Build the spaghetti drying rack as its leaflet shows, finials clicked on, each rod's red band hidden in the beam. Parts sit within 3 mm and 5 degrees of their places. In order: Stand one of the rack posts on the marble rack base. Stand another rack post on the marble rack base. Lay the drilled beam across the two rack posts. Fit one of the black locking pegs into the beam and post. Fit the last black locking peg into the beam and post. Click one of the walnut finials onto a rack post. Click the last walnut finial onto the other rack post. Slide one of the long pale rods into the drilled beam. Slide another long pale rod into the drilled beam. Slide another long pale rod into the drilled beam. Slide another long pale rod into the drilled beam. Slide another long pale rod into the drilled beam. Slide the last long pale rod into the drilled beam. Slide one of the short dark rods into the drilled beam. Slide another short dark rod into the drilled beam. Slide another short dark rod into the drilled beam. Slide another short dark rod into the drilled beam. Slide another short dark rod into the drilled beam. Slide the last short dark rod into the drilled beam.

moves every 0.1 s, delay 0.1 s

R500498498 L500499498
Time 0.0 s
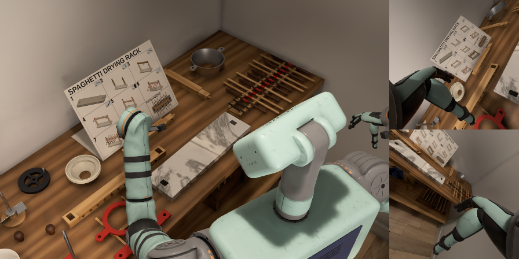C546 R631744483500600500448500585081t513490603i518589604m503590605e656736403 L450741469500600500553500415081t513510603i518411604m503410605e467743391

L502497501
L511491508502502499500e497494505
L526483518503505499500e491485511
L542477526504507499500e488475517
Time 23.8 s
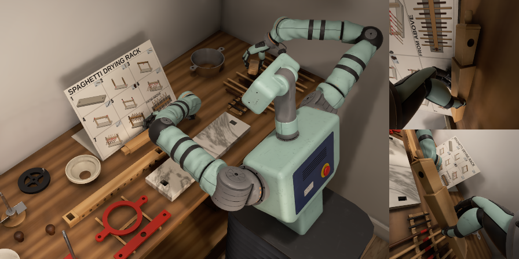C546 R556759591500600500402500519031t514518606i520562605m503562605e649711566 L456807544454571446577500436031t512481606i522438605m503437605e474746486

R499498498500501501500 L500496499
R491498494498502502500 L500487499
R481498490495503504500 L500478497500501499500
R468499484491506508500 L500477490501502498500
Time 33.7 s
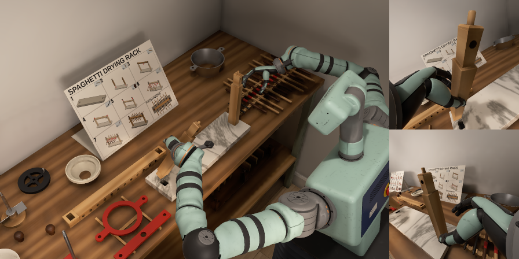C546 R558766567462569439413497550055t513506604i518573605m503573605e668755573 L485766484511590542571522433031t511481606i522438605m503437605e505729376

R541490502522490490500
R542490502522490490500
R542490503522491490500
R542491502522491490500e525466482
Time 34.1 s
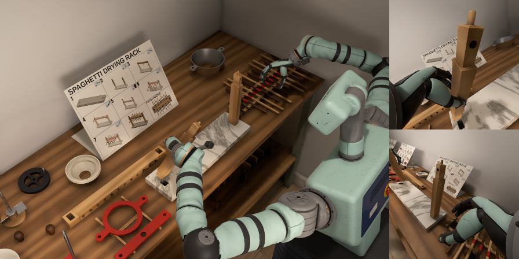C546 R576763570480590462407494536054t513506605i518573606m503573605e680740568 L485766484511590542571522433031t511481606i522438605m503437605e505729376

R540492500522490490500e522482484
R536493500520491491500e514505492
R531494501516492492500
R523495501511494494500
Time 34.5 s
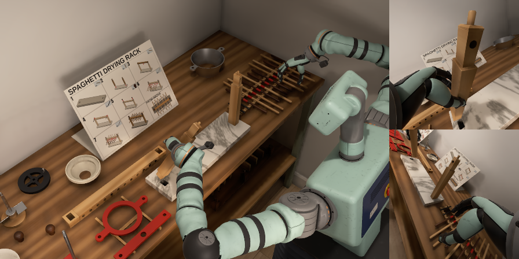C546 R592761572495599490402497522054t513506605i518573606m503572605e688740563 L485765484511590542571522433031t511481606i522438605m503437605e505729376

R516497500508497496500
R508497499
R503498499
R501498499500500499500
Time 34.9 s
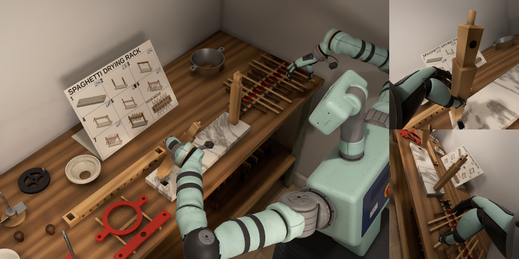C546 R598760572499600500402499518054t513506605i518573606m503572605e689743563 L485766484511590542571522433031t511481606i522438605m503437605e505729376

hold
hold
R502499499
hold
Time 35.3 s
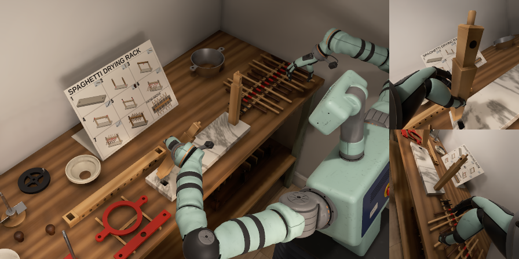C546 R598760572500600500402500518054t513506605i518573606m503572605e689742563 L485766484511590542571522433031t511481606i522438605m503437605e505729376

hold
L501499500
hold
hold
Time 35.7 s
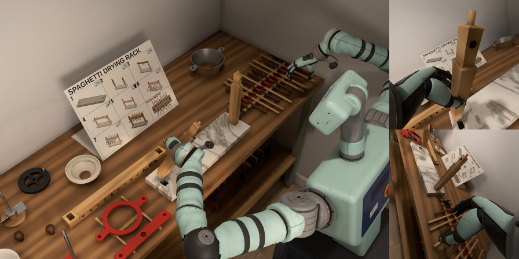C546 R598760572500600500402500518054t513506605i518573606m503572605e689742563 L485766484511590542571522433031t511481606i522438605m503437605e504729376

hold
L501499499499499497500
L500501499497498495500
L500501499497497495500
L500501499498498495500
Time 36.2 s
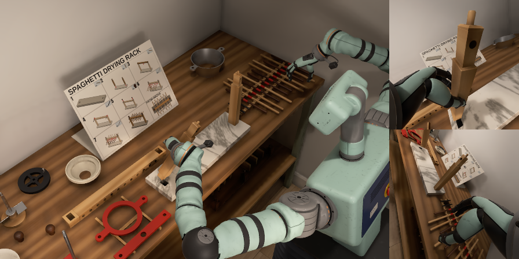C546 R598760572500600500402500518054t513506605i518573606m503572605e689742563 L485767484515591539574516434031t511481606i522438605m503437605e504729377

hold
hold
hold
L501500499499499500500
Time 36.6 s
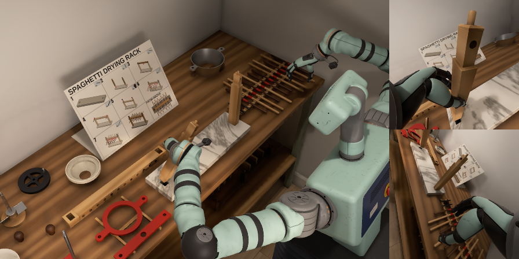C546 R598760572500600500402500518054t513506605i518573606m503572605e689742563 L485767484518591538575513435031t511481606i522438605m503437605e503729378

L501502499
L501505499
L501506498
L503503496
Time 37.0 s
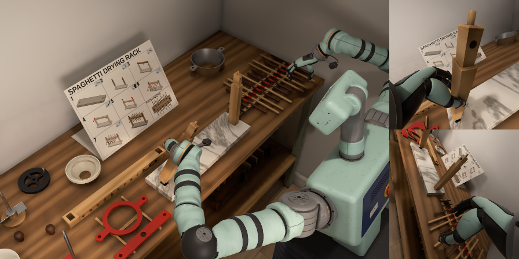C546 R598760572500600500402500518054t513506605i518573606m503572605e689742563 L485769484518591538576512436031t511481606i522438605m503437605e503730378

L504499496499500500500
L498497502496499496500
L490497509493498491500
L485498513491497489500
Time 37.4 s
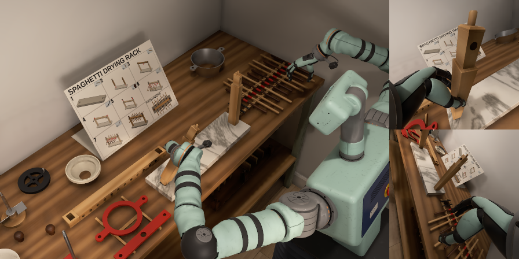C546 R598760572500600500402500518054t513506605i518573606m503572605e689742563 L485770484521592534577506436031t511481606i522439605m503437605e501730381

Re499498500 L486498513491497490500e490499529
L494498510494498494500
L500497505499499498500
L497496494506500495500
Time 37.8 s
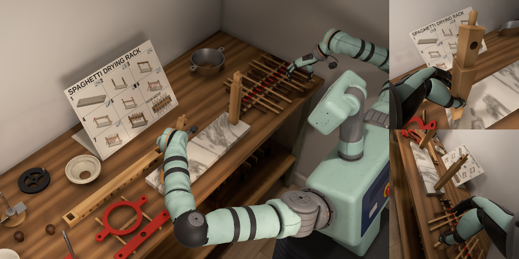C546 R598760573500600500402500518054t513506605i518573606m503572605e689743563 L480770489532591525578490439031t511481606i522439605m503437605e498730390

L490496485512500491500
L485496481513500489500
L484498482512500489500
L487500484511500491500
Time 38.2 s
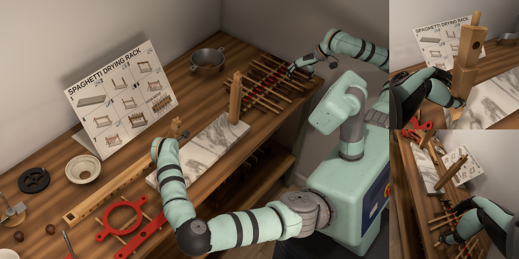C546 R598760572500600500402500518054t513506605i518573606m503572605e689743563 L476769484543581539577489437031t511481606i522439605m503437605e501732381

L489501486509500493500
L492503490507500495500
L495504493505499496500
L498507495
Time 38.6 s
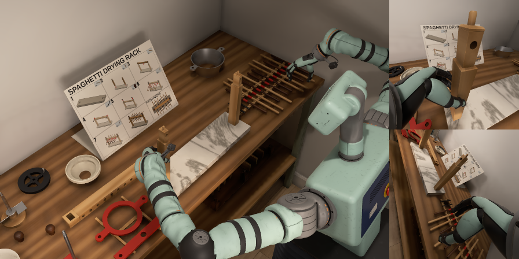C546 R598760572500600500402500518054t513506605i518573606m503572605e689742563 L472770480551571549576490436031t511481606i522439605m503437605e503735377

L500508498
L501506499
hold
hold
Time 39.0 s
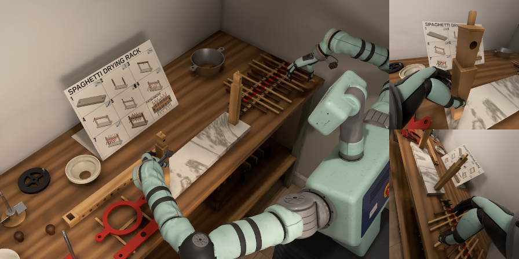C546 R598760572500600500402500518054t513506605i518573606m503572605e689742563 L471773479551570550576490436031t511481606i522439605m503437605e503736377

Lt501485497i499507499m500507498
Lt500495500i500502500m500503500
Lt500501500i500499500m500499500
Lt500501500i500499500m500499500
Lt500501500i500498500m500498500
Lt500502500i500498500m500498500
Lt501505499i500495500m500494500
Lt501511498i498489500m500490500
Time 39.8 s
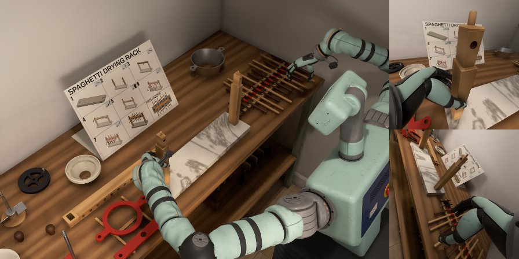C546 R598760572500600500402500518054t513506605i518573606m503572605e689742563 L471773479551570550576490436037t511484607i522436605m503434605e503736377

Lt501511498i497487500m500488500
Lt501507499i497492500m500493500
Lt501502499i498499500m501499500
Li499503500m501503500
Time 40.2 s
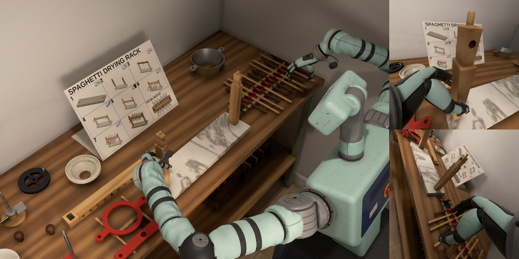C546 R598760572500600500402500518054t513506605i518573606m503572605e689742563 L471773479551570550576490436059t512495605i519424605m503423605e503736377

Li499504500m500504500
Lm500504500
L500497499m500502500
L495490494
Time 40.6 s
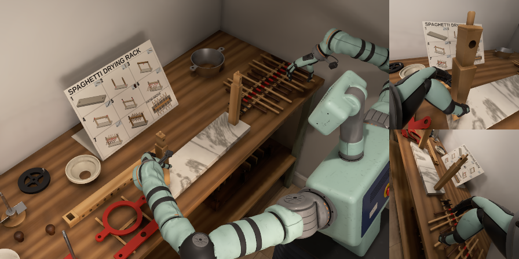C546 R598760572500600500402500518054t513506605i518573606m503572605e689742563 L471773479551570550576490436055t513494604i518427605m503427605e503736377

L489483488
L485477485498501502500
L482475484496501504500
L480480487495501506500
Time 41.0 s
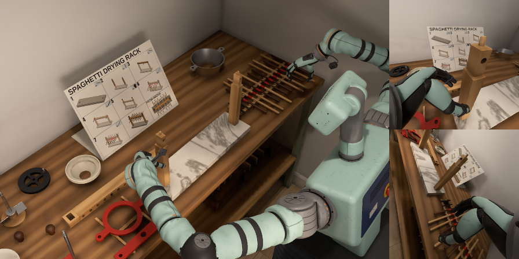C546 R598760572500600500402500518054t513506605i518573606m503572605e689742563 L465765473550573547576490436055t513494604i518427605m504427605e503733376

L479489492494501508500
L477501500492501510500
L473512507490501512500
L466524514487502515500e485509536
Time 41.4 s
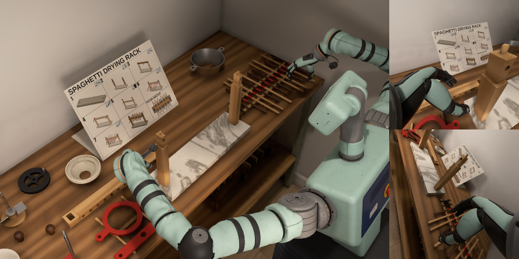C546 R598760572500600500402500518054t513506605i518573606m503572605e689742563 L453765472540584537576493435055t513494604i518427605m504427605e500735383

L462532520485502518500e485510544
L463535521484502519500
L466535519485502519500
L475535514487502517500
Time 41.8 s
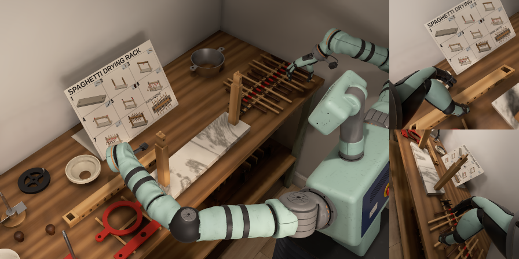C546 R598760572500600500402500518054t513506605i518573606m503572605e689742563 L436781479518597515574497433055t513494604i518427605m504427605e494740401

L485536509488501515500
L494529505491501512500
L499520502494501509500
L501510500
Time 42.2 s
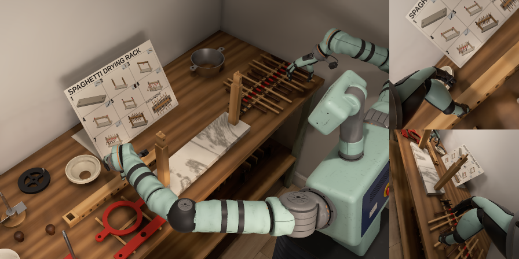C546 R598760572500600500402500518054t513506605i518573606m503572605e689742563 L431794482501600500573499432055t513494604i518427605m504427605e494744407

hold
hold
L501499499
L501501499t500499500m500501500
L501507499
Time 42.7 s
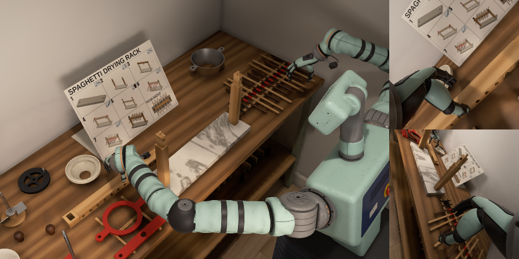C546 R598760572500600500402500518054t513506605i518573606m503572605e689742563 L431795482500600500573500432055t513494604i518427605m504427605e494744407

L501514499
L501517499
L501516499
L501514498
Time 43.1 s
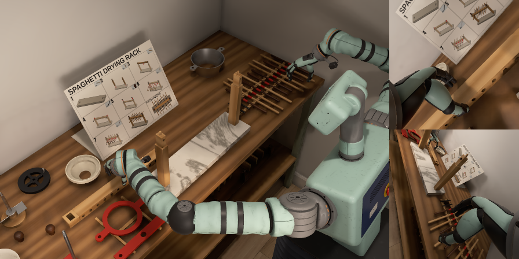C546 R598760572500600500402500518054t513506605i518573606m503572605e689742563 L431802482500600500573500432053t513494604i518427605m504428606e493748408

L501511499
L501506499
hold
hold
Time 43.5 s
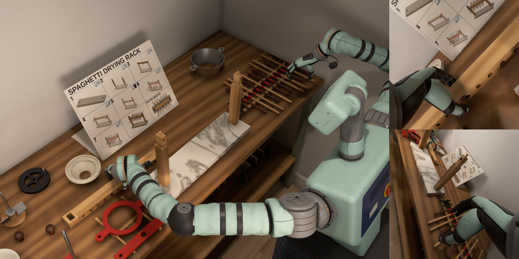C546 R598760572500600500402500518054t513506605i518573606m503572605e689742563 L431806481500600500573500432053t513494604i518427605m504428606e493750408

hold
Lt502486500i500510500m500508500
Lt501487501i502505501m499505502
Lt502482499i502511499m500511498
Lt502482497i501511498m500511497
